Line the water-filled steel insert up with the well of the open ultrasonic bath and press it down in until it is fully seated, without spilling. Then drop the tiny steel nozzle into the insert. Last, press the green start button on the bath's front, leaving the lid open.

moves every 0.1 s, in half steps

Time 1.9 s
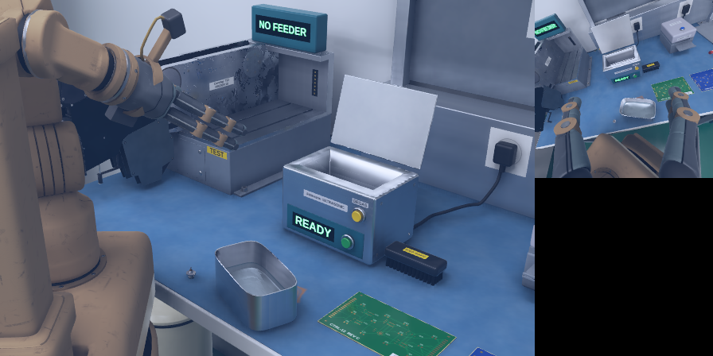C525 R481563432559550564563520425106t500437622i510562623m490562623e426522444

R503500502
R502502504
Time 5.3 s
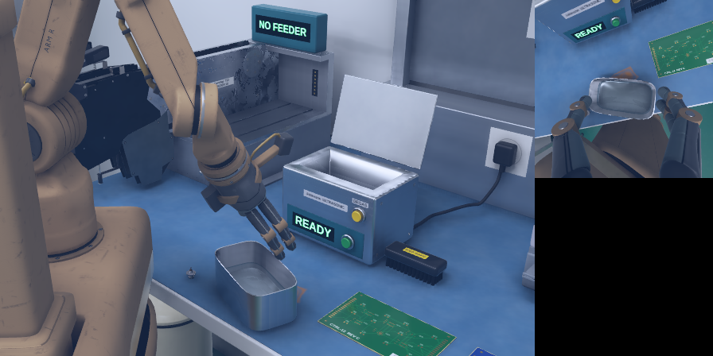C525 R498608443531587537556514419086t500450624i510550624m490550624e454513426

R498544529472516506500t500496498
R495532523476514504500i500504499m500504499
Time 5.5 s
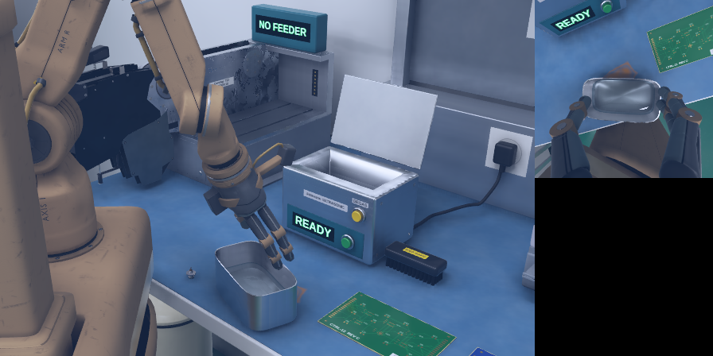C525 R498614446531592525551506414088t500448623i510551624m490551624e457514430

R496520514483510504500
R498512511492506502500
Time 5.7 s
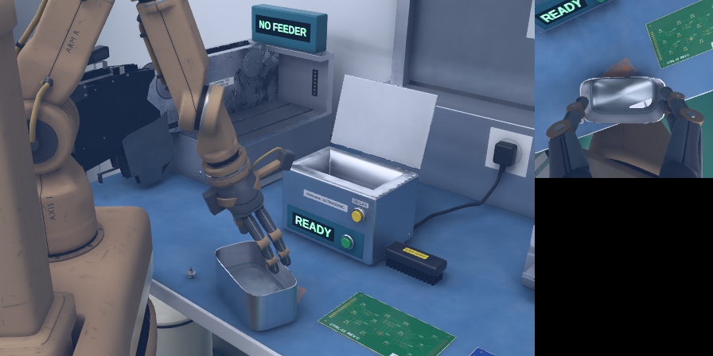C525 R498616447530594518548501412092t500446622i510552623m490552623e458515433

R500504507497504501500
hold
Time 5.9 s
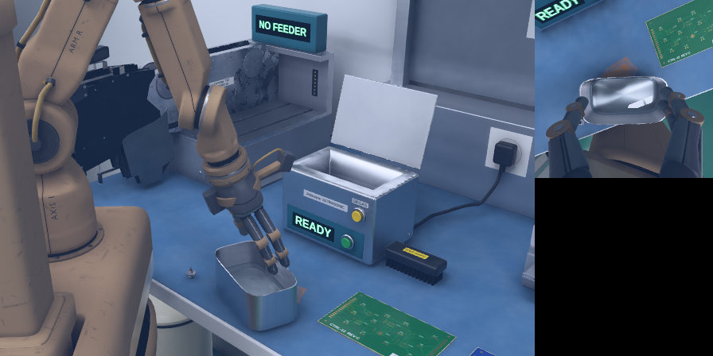C525 R497617448530594516546500411092t500446622i510553623m490553623e458515434

hold
hold
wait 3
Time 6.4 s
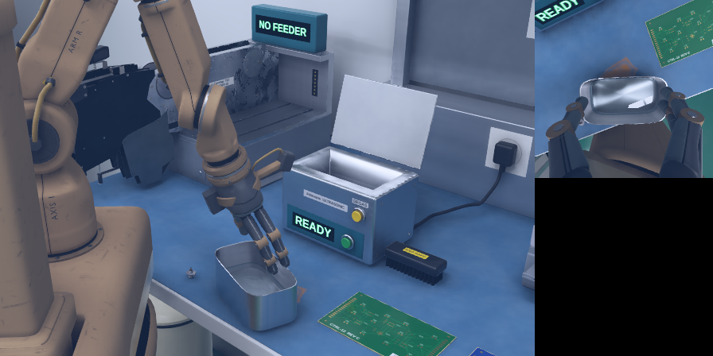C525 R497617448530594516546500411092t500446622i510553623m490553623e458515434

R502502504
hold
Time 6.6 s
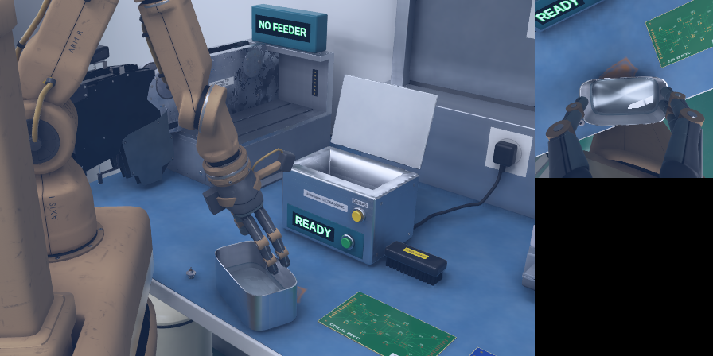C525 R498617448530594516546500411092t500446622i510553623m490553623e458515434

R501500503
hold
R501502503
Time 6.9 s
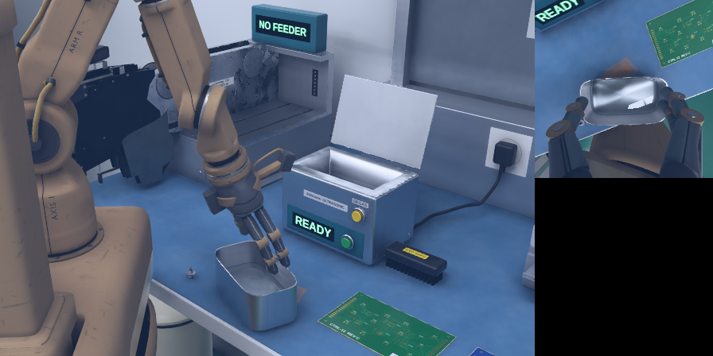C525 R498617448530594516546500411092t500446622i510553623m490553623e458515434

R501508503
R499516502
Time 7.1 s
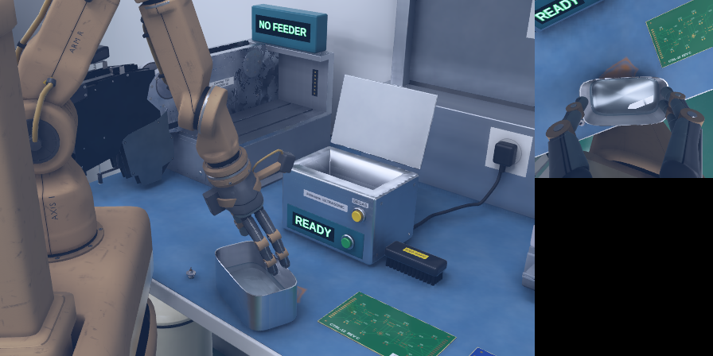C525 R498617448530594516546500411092t500446622i510553623m490553623e459516434

R499526502
R497536501
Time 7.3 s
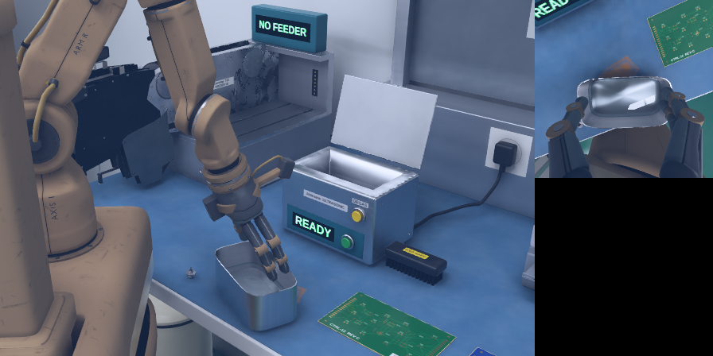C525 R497620448530594516546501411092t500446622i510553623m490553623e462517435

R494542499
R494538499
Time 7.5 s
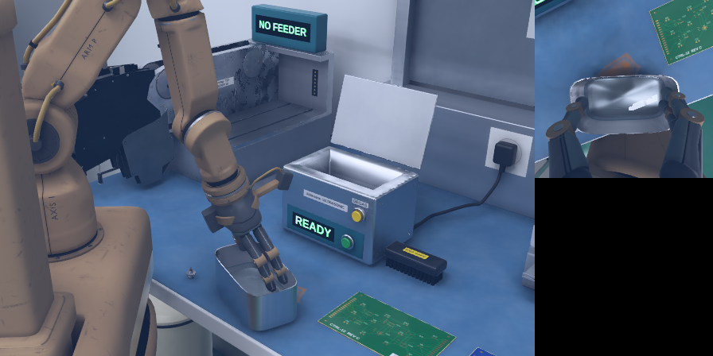C525 R497624448530594516546500411092t500446622i510553623m490553623e466520436

R493530500
R494518501
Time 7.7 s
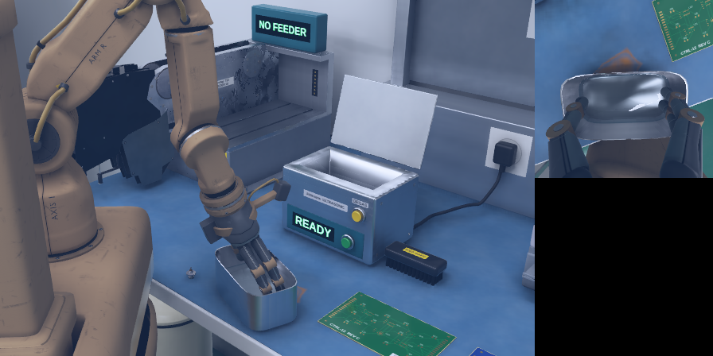C525 R496628447530594516546500411092t500446622i510553623m490553623e469523436

hold
hold
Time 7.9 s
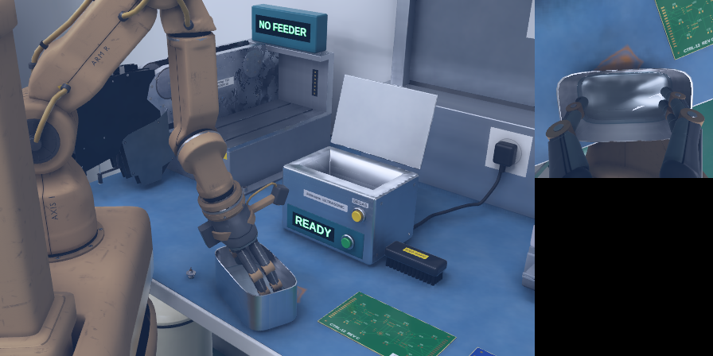C525 R496629447530594516546500411092t500446622i510553623m490553623e470523436

hold
Rt500496501i500506500m500506500
Rt500492499i500513497m500513497
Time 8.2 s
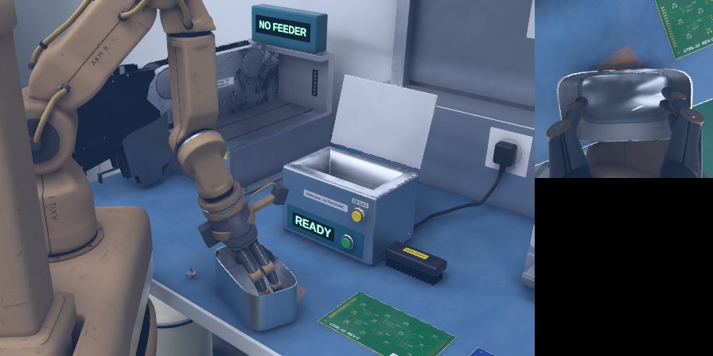C525 R496629447530594516546500411097t500444623i510556623m490556623e470523436

Rt500487496i500519493m500519493
Rt500485493i500519491m500519491
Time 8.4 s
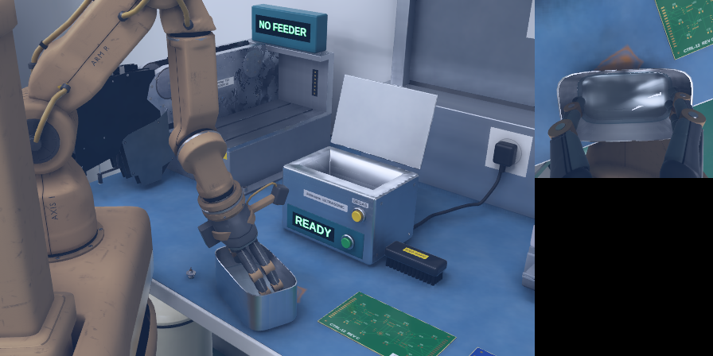C525 R496629447530594516546500411105t500442623i510561622m490561622e470523436

Rt500480489i500522488m500522488
Rt500477487
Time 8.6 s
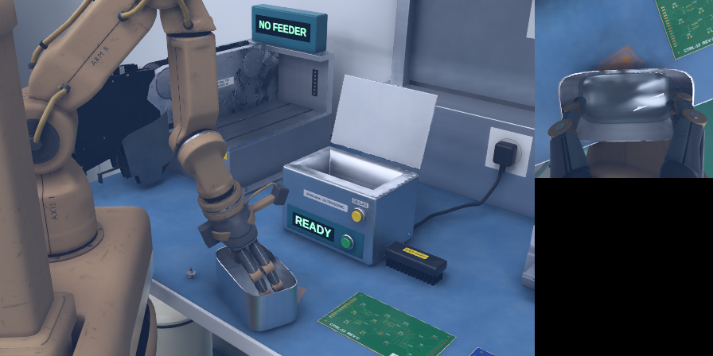C525 R496629447530594516546501411104t500443623i510562622m490562622e470523436

hold
Rt500477487
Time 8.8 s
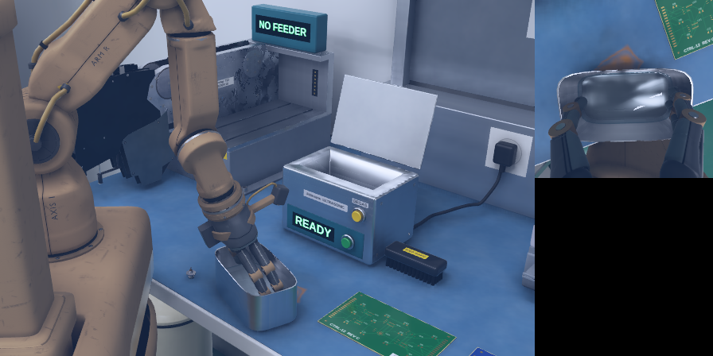C525 R496629447530594516546500411101t500445622i510561622m490561622e470523436

Rt500475486
Rt500472485i500522488m500522488
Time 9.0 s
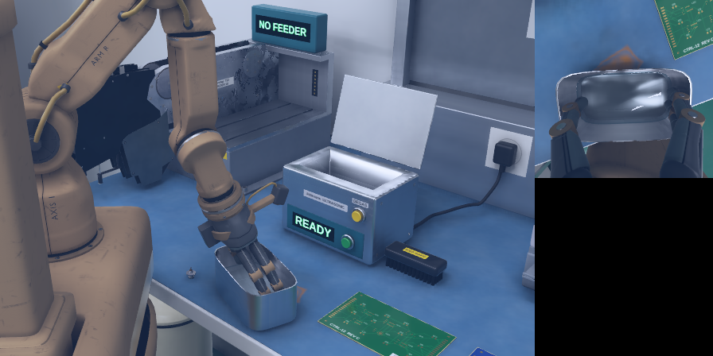C525 R496629447530594516546500411099t500446622i510560623m490560623e470523437

hold
hold
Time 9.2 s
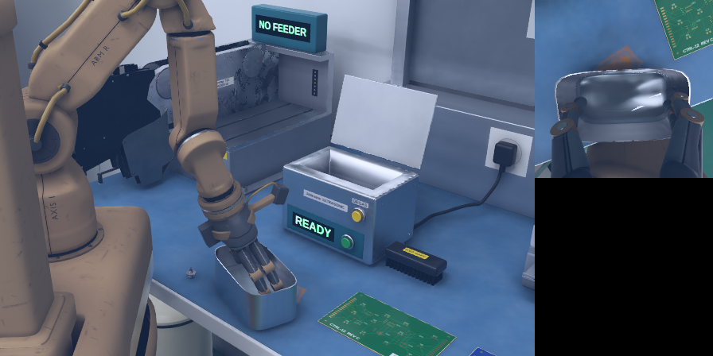C525 R496629447531594516546500411100t500444622i510559623m490559623e470523437

R501490503
R502480504500498500500
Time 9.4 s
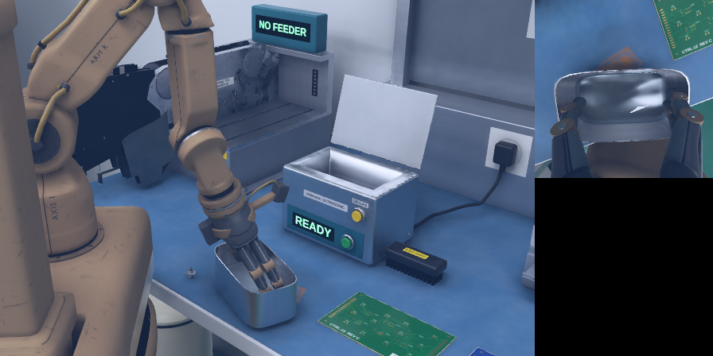C525 R496628447530594516546500411101t500443622i510558623m490558623e469522436

R505468510
R509460515502496501500
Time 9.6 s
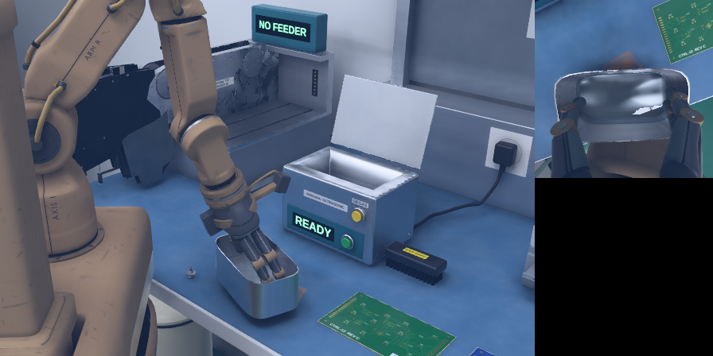C525 R496624449530594516547500412101t500443622i510558623m490558623e466520436

R511464516502496501500
R512472515500496500500
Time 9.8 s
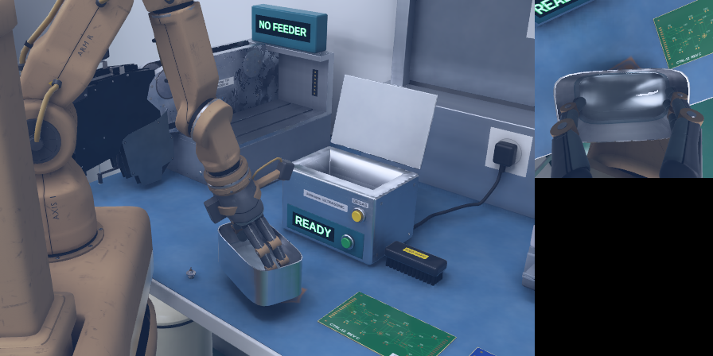C525 R498620450530594517549500413101t500443622i510558623m490558623e462518436

R509476515500496500500
R507480511
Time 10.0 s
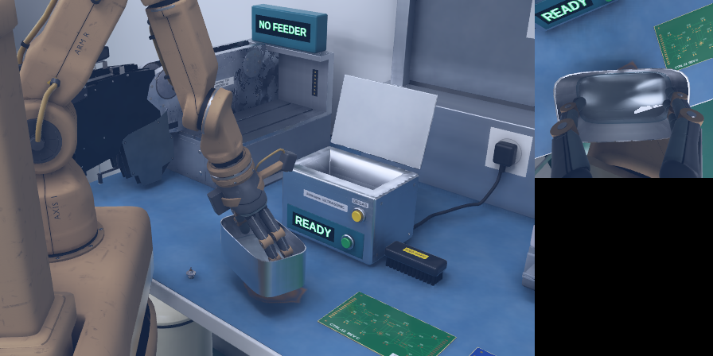C525 R499618451530594517550500414101t500443622i510558623m490558623e460516436

R506484509500498500500e491496499
R506486509e485500498
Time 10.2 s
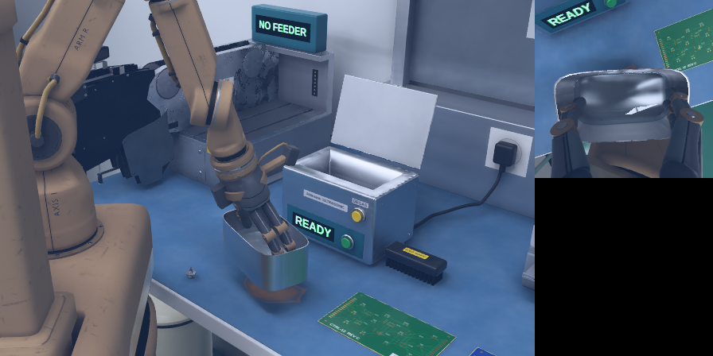C525 R500616452530594518551500414101t500443622i510558623m490558623e460515436

R505488508e485500498
R505486508500498500500
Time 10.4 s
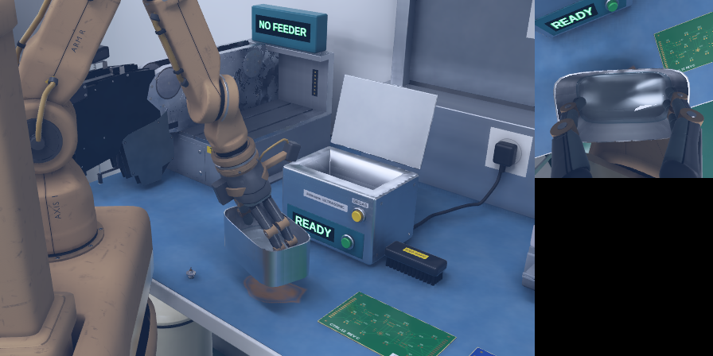C525 R500615453530594518551500414101t500443622i510558623m490558623e458515436

R505486510
R507482511500498500500
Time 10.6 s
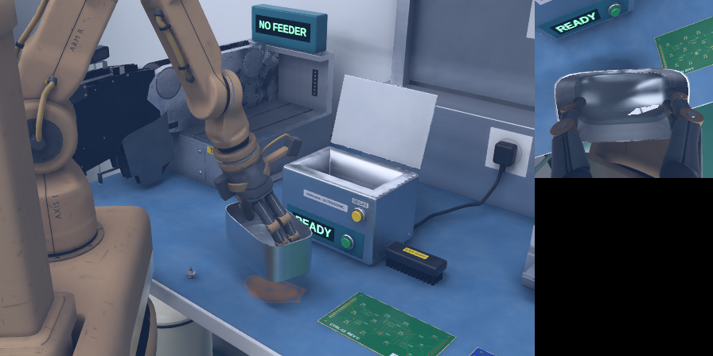C525 R501613454530594518552500415101t500443622i510558623m490558623e457515436

R511472516499496502500
R517460522499494502500
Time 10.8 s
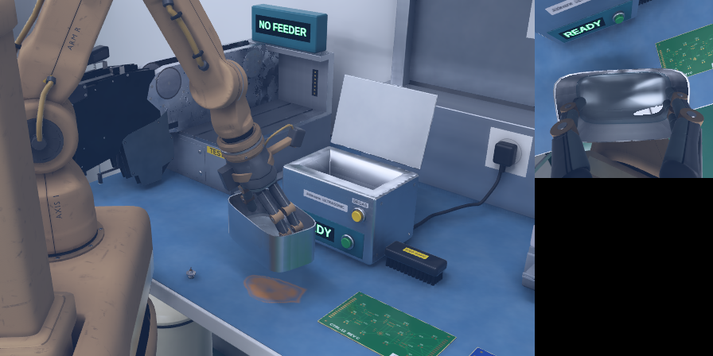C525 R502610456529594519554500416101t500443622i510558623m490558623e456514435

R525446532497492501500
R535434543498490499500
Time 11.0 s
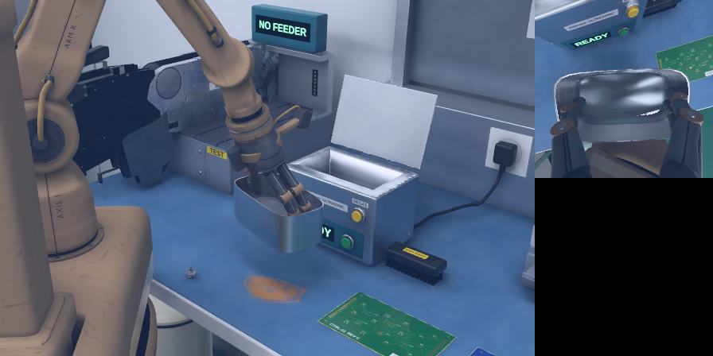C525 R505603460528594519556500417101t500443622i510558623m490558623e454513436

R543434553500488500500
R549444561500488500500
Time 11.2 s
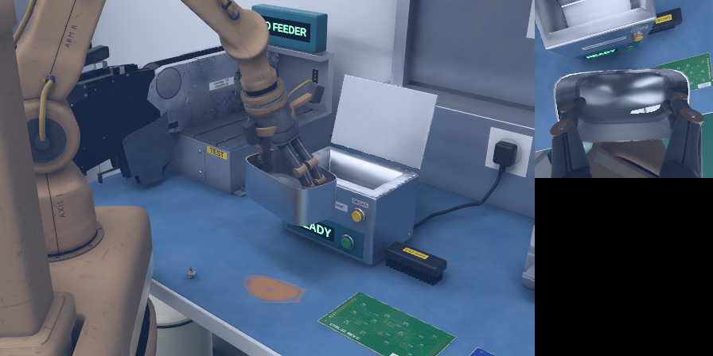C525 R510596465527594520560500420101t500443622i510558623m490558623e453513436

R552460568501488498500
R556472573501488498500
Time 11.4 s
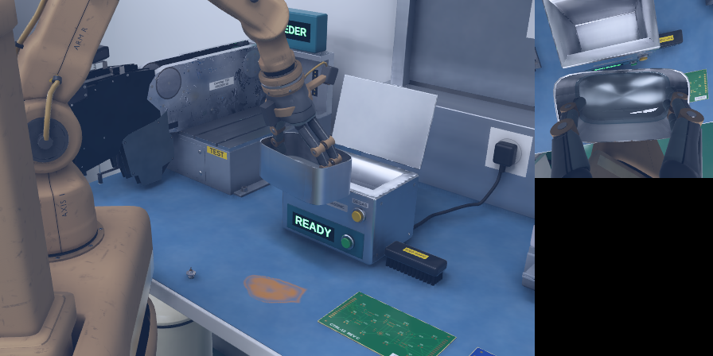C525 R516593473526594521563499423101t500443622i510558623m490558623e456515439

R559484575501488498500
R559494575501488498500
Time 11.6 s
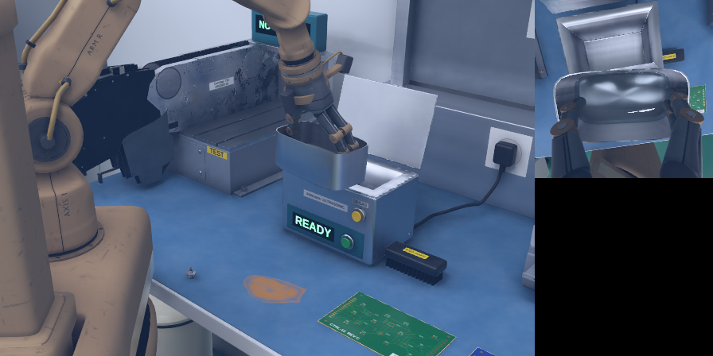C525 R522591481525594522567499426101t500443622i510558623m490558623e462519444

R556502573501488498500
R552506568501490498500
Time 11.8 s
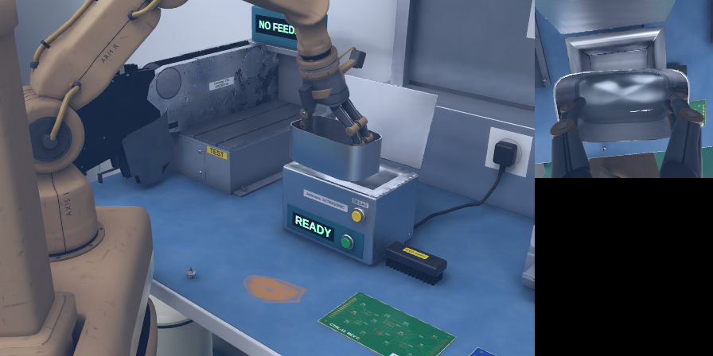C525 R527592487525594522569499428101t500443622i510558623m490558623e468525448

R543508555501492498500
R532510543501492498500
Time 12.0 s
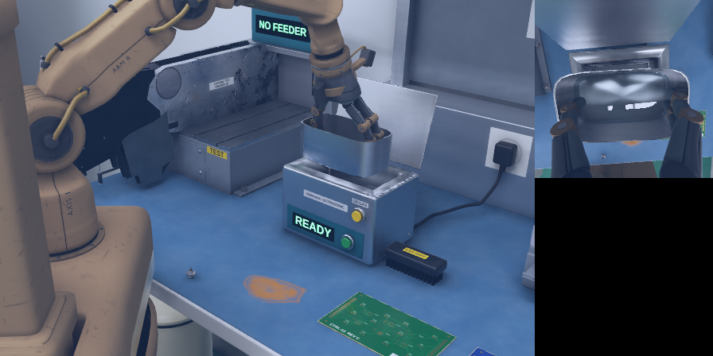C525 R532593494524594523572499430101t500443622i510558623m490558623e473532453

R523510531
R514506518503496499500
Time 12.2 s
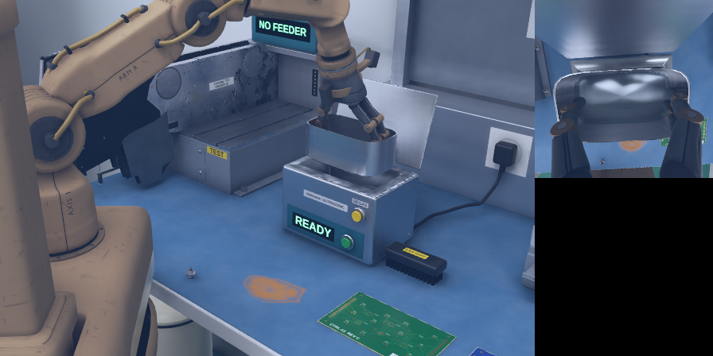C525 R534594497524594523573499431101t500443622i510558623m490558623e475538455

R506502509
R502500504501500498500
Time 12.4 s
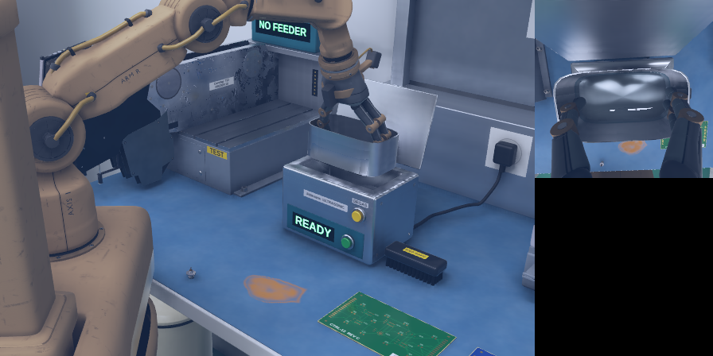C525 R535595498523594524573499432101t500443622i510558623m490558623e476540456

hold
hold
